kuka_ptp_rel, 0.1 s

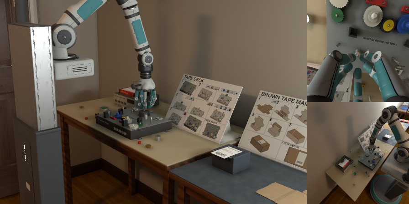R joints 15 40 122 -1 18 -62, 466 -111 929, 0 0 -100, 68 74 0, 25, tips 0 -21 146, 19 -6 146, 12 17 147, -12 17 147, -20 -6 147. Torso joints 843. Base. Camera -733 -1683 1484, 60 76 -26, 78 -62 0

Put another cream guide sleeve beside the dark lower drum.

GRIP(25.2)
SET_base({forward 11.7, left 0.9, turn_left 0.09})
